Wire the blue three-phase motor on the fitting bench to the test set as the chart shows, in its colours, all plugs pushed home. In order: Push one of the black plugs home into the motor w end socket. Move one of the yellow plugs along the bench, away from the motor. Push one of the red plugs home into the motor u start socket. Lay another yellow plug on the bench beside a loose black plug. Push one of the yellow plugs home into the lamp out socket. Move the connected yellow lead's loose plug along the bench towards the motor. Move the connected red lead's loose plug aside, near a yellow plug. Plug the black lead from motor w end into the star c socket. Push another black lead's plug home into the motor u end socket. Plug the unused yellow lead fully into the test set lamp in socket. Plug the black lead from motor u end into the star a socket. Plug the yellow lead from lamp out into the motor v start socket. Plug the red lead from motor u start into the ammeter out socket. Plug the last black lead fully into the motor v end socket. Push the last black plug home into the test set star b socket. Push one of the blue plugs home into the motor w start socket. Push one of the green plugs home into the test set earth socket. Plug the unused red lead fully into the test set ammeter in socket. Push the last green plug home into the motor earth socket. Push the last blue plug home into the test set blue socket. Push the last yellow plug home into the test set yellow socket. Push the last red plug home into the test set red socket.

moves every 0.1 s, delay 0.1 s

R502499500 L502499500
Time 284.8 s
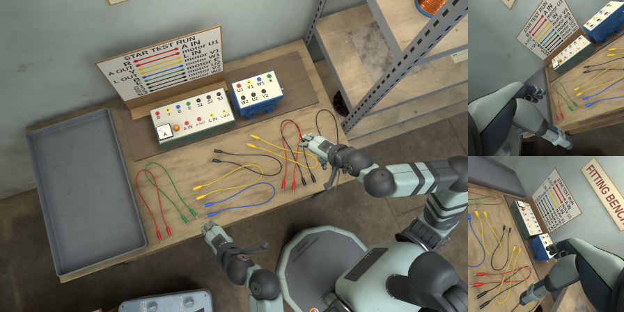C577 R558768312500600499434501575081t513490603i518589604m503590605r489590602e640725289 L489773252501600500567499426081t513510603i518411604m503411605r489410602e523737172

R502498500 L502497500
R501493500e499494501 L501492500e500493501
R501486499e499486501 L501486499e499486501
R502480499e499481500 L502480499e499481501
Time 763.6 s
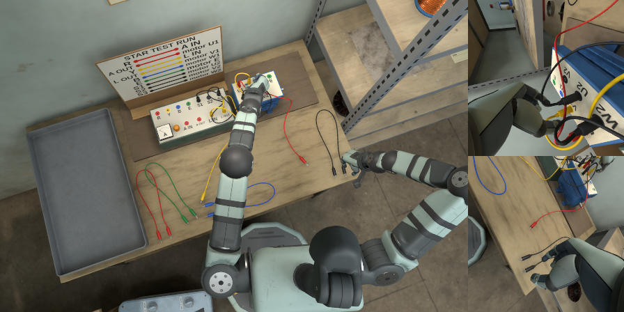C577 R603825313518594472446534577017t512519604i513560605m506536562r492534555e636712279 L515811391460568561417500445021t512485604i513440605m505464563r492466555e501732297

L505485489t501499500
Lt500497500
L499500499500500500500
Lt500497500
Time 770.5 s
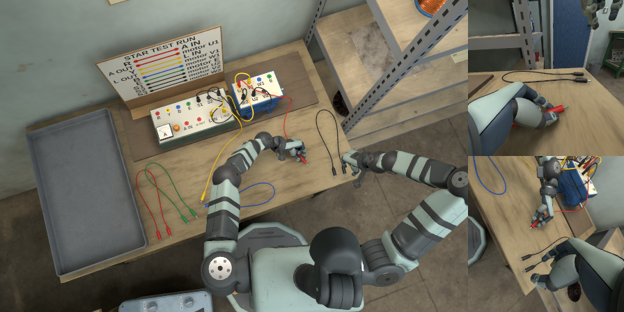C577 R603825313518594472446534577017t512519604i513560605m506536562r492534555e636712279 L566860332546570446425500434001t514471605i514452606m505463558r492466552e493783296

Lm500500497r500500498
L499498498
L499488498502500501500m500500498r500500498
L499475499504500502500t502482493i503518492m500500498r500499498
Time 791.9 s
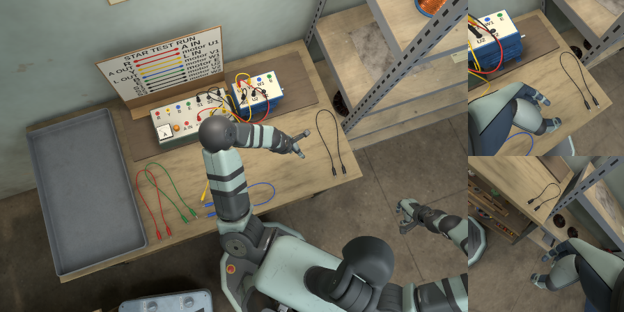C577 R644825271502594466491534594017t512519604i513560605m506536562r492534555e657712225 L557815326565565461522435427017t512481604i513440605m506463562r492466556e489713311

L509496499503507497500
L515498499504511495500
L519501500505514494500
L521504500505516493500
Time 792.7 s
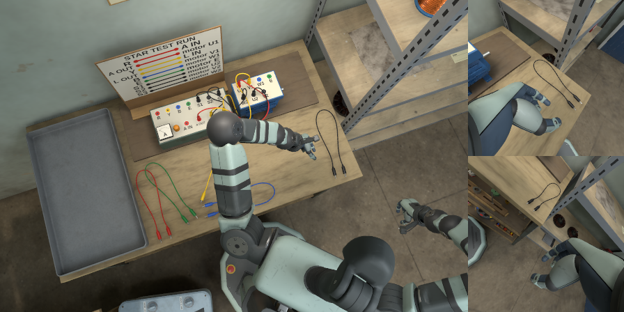C577 R644825271502594466491534594017t512519604i513560605m506536562r492534555e657712225 L570817326559562448487443419017t512481604i513440605m506463562r492466556e493720316

L519511499505516493500
L518512499506516493500
L518513500506515493500
L517514500505515493500
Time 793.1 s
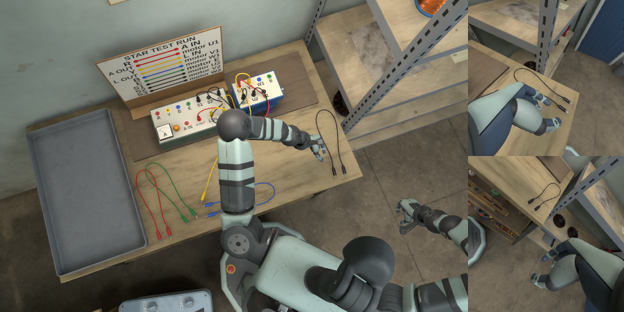C577 R644825271502594466491534594017t512519604i513560605m506536562r492534555e657712225 L578822325551561439461453421017t512481604i513440605m506463562r492466556e499728321

L516514499505515494500
L516515499506515493500
L515515499506515493500
L513516499506515493500
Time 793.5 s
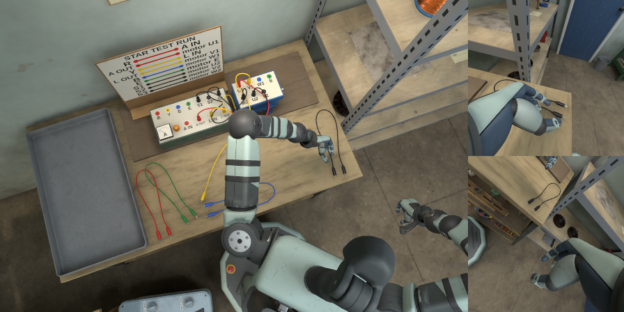C577 R644825271502594466491534594017t512519604i513560605m506536562r492534555e657712225 L586828325542562433439464429017t512481604i513440605m506463562r492466556e507737324

L513517499505515493500
L512518499505516494500
L512518499506516493500
L511519499506515493500
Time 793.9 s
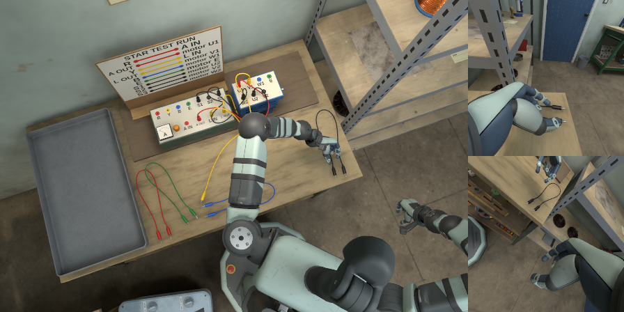C577 R644825271502594466491534594017t512519604i513560605m506536562r492534555e657712225 L591836325531564429421476444017t512481604i513440605m506463562r492466556e514748326

L509520499505515493500
L507520499505515493500
L505520499506515493500
L504518499505514494500
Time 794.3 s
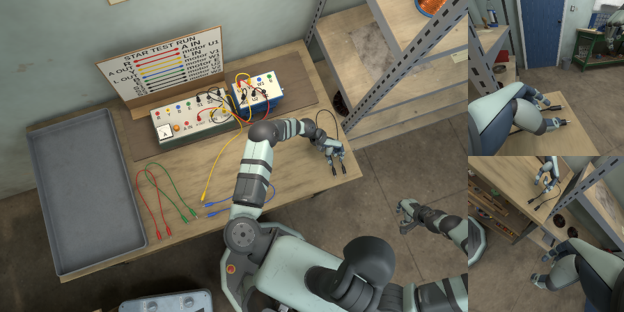C577 R644825271502594466491534594017t512519604i513560605m506536562r492534555e657712225 L596845325521567428408489463017t512481604i513440605m506463562r492466556e521762324

L503517498504512495500
L501515499504509496500
L500511499503506497500
L499505499
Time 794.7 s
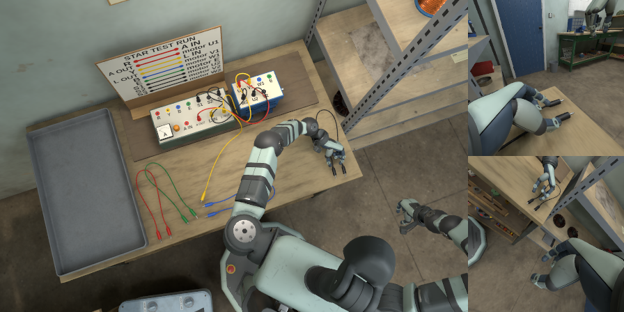C577 R644825271502594466491534594017t512519604i513560605m506536562r492534555e657712225 L597853325513570430402499481017t512481604i513440605m506463562r492466556e526776321

hold
L499499499
hold
hold
L499501494t500497500i500503500
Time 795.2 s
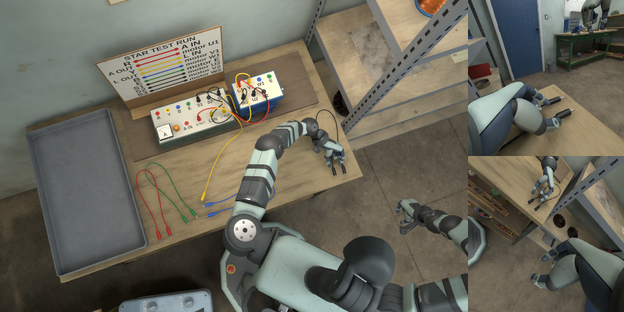C577 R644825271502594466491534594017t512519604i513560605m506536562r492534555e657712225 L597855325512571430402500483017t512481604i513440605m506463562r492466556e526778320

L500503489t500495499i500504499
L500506488500499500500t500499500i500501500
L499509490t500498500i500502500
L499509493t501494499i501506499m500500499r500500499
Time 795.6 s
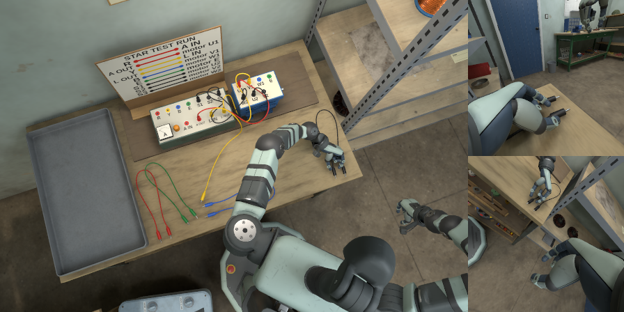C577 R644825271502594466491534594017t512519604i513560605m506536562r492534555e657712225 L598857322513571430402500482013t512479604i513442605m506463562r492466556e527777320

L499507497t500501500i499500500m500500501r500501500
L499504498t500501500i499499500r500501500
Li499497501r500500501
Lt499503501
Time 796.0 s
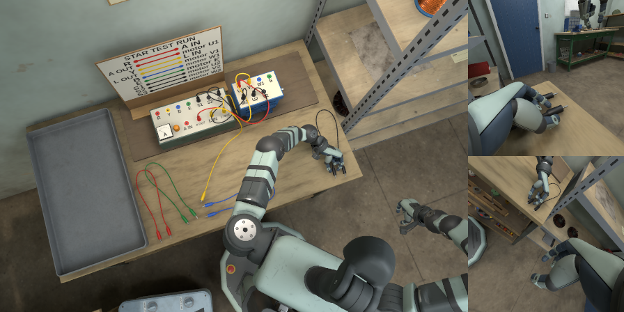C577 R644825271502594466491534594017t512519604i513560605m506536562r492534555e657712225 L598860321513571430402500482010t514476604i513445605m506463563r492467556e527780319

Li500497501
Lt499501501i500499501
Lt499497500i500503500
Lt499496500i500504500
Lt499495500i500505500
Lt499496500i500505500
Lt498496500i500506500
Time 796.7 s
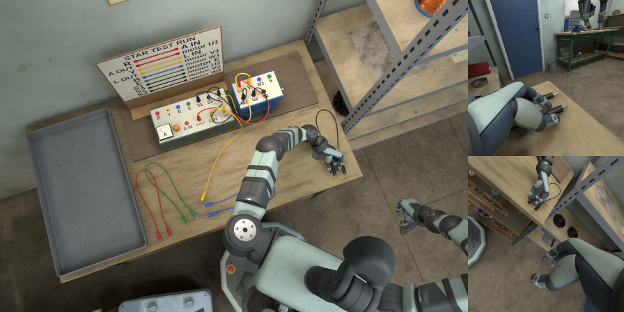C577 R644825271502594466491534594017t512519604i513560605m506536562r492534555e657712225 L598860321513571431402500482007t514474604i513447606m506463563r492466556e527780319

Lt499495500i501507500
Lt499500500
Lt499493497i501509496m500500499r500500499
Lt500485495i502516493m500500497r500500497
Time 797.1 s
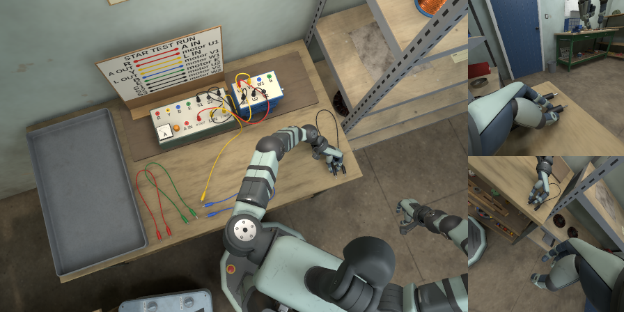C577 R644825271502594466491534594017t512519604i513560605m506536562r492534555e657712225 L598860321513571431402500482003t514472605i514450607m506463563r492466556e527780319

Lt501479492i503520490
Lt501479492m500500497
Lm500500497r500500498
Lr500500498
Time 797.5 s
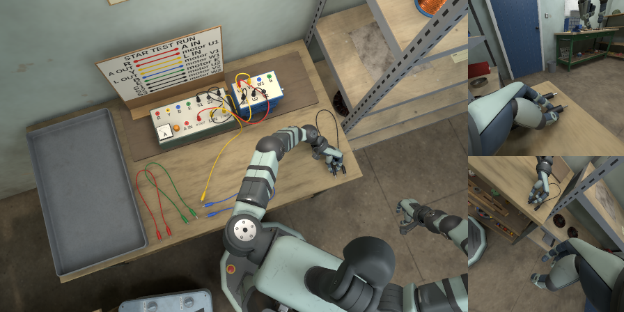C577 R644825271502594466491534594017t512519604i513560605m506536562r492534555e657712225 L598860320513571430402500482001t514472604i515452606m506463560r492466553e527780319

Lm500500497r500500498
hold
Lm500500498r500500498
L499499499m500500498r500500498
L499490499501500500500
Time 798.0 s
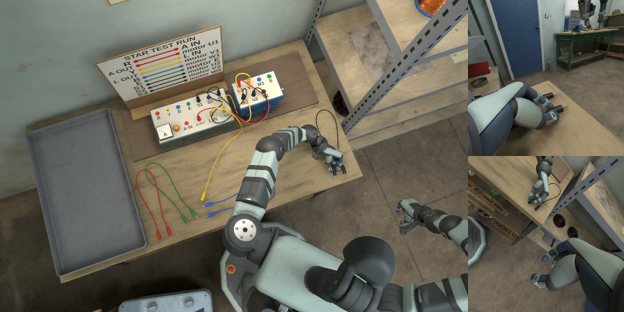C577 R644825271502594466491534594017t512519604i513560605m506536562r492534555e657712225 L598860320513571430402500482001t514471604i515452606m506463556r492466551e527780319

L499477498503499501500t501483494i501516493m500500498r500499498
L499461498507497504500t502488496i500511496
L498450499510495507500t502489497i500510497m500499498
L497446500512495508500t503487496i502512496r500499499
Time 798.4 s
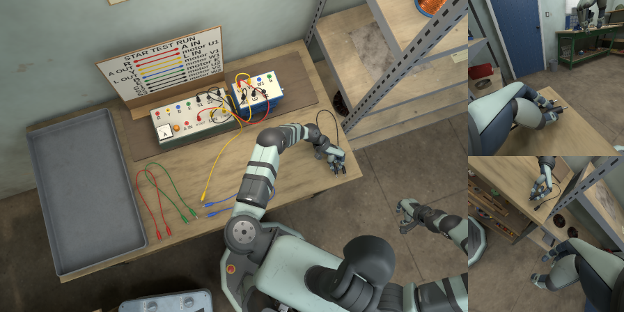C577 R644825271502594466491534594017t512519604i513560605m506536562r492534555e657712225 L598851320512575435402498479002t513471604i513452606m506463554r492465548e527765322

L495447501512495509500t502486495i502515494
L492447503512495509500t502484494i503517493e497434485
L489449507512495508500t502482493i504519492r500499499
L485451512512494508500t502480492i504520491
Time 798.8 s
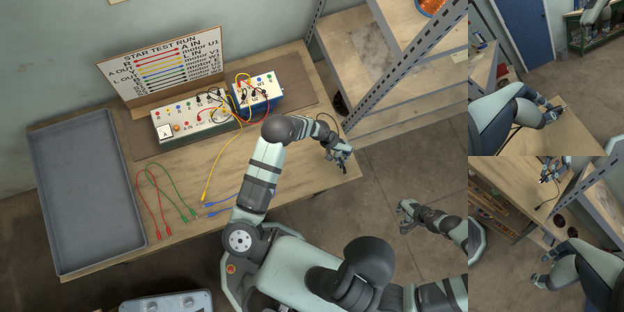C577 R644825271502594466491534594017t512519604i513560605m506536562r492534555e657712225 L596828322507587450405490470002t514471604i513452606m506462552r492464547e527732319

L481453515512494508500
L478456518512495508500
L475460521512495508500
L473465524512495508500
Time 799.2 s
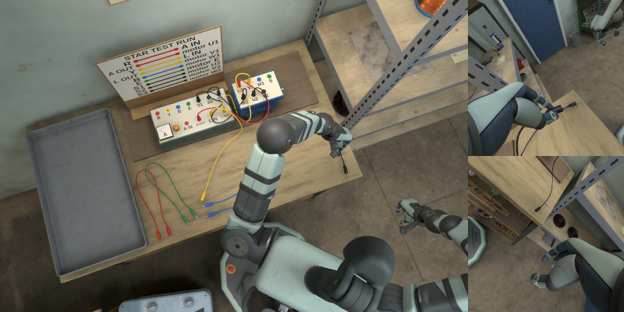C577 R644825271502594466491534594017t512519604i513560605m506536562r492534555e657712225 L588807329500595468410486459001t514471604i513452606m506462552r492464547e523710307

L470467527512495509500t501486495i502514494
L468470528512494509500t501491497i502509497
L468474529512494508500
L467477530512495508500
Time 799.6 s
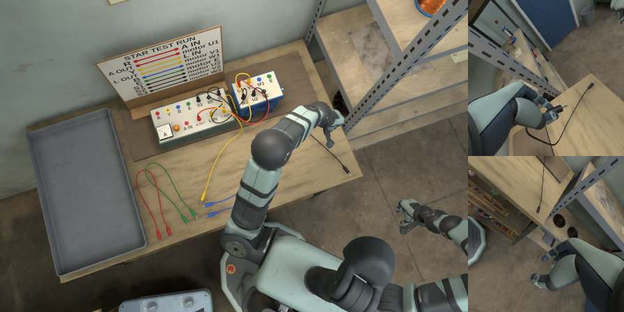C577 R644825271502594466491534594017t512519604i513560605m506536562r492534555e657712225 L575793342490598485416484449002t514471604i513451606m506462552r492464547e519698297

L466479531513495508500
L465482532513495508500
L464485533512494508500
L464489533512494508500
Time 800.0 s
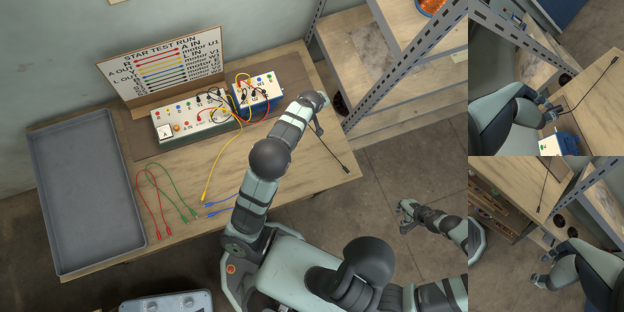C577 R644825271502594466491534594017t512519604i513560605m506536562r492534555e657712225 L560784356479598502422484439002t514471604i514451606m506462552r492464547e518694291

L463493534513494508500
L463499533512495508500i501512496
L463504534512494508500
L465513532513494508500t501488496i502514495
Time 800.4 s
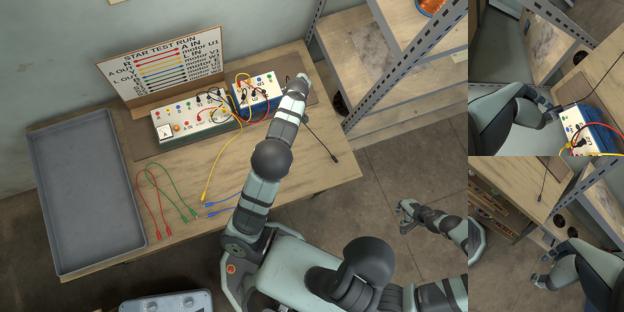C577 R644825271502594466491534594017t512519604i513560605m506536562r492534555e657712225 L544781372466593517430487430002t514471604i514451606m506462552r492464547e519694291

L468522529513495508500t501486495i502515494
L475533523512495508500t502484494i503517493
L482542516512494508500t502482493i503519492
L491545507512495507500t502480492i503520491
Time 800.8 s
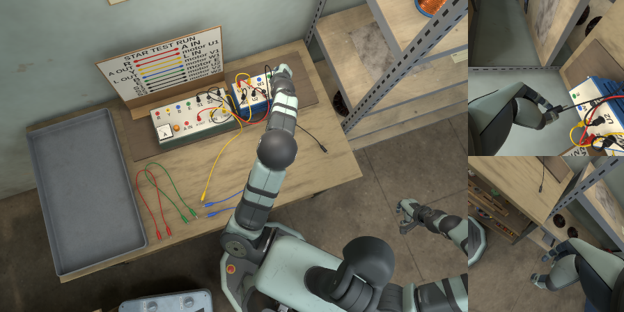C577 R644825271502594466491534594017t512519604i513560605m506536562r492534555e657712225 L530790385453583530437493423002t514471604i514452606m506462552r492464547e524702299

L497542501511496506500t502481492
L499534499508497505500
L500524498505498503500t502487496i500515494
L499512498t502492498i500510496
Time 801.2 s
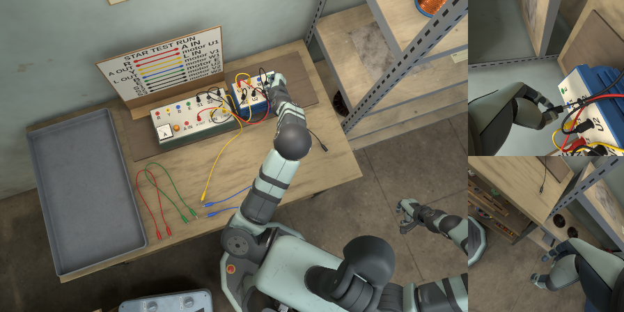C577 R644825271502594466491534594017t512519604i513560605m506536562r492534555e657712225 L527808388443573539443499418001t514470604i515452606m506462552r492464547e535715307

L498503499501499500500
Li501509497
Lt501490497
Lt499490497i502510497
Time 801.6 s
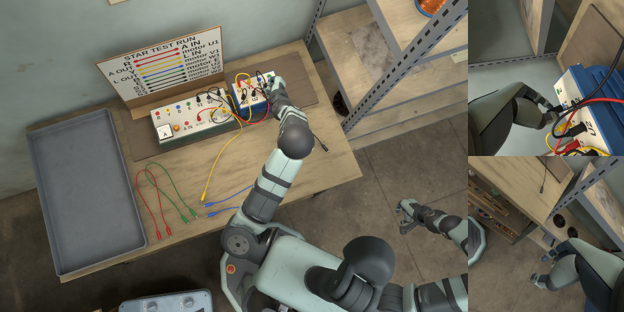C577 R644825271502594466491534594017t512519604i513560605m506536562r492534555e657712225 L527811388442571539444500417002t515472605i514452606m506462552r492464547e537718308

hold
hold
hold
hold
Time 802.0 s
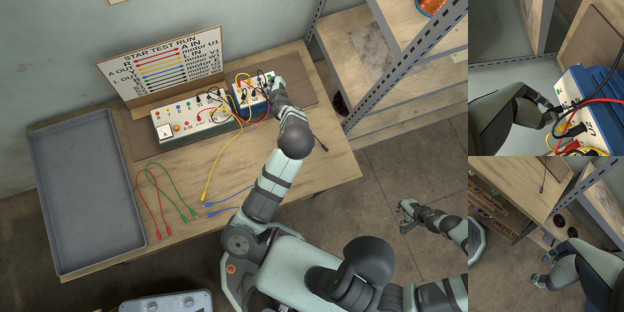C577 R644825271502594466491534594017t512519604i513560605m506536562r492534555e657712225 L527811388442571539444500417002t513471605i515451606m506462552r492464547e537718308

hold
L498500499
hold
hold
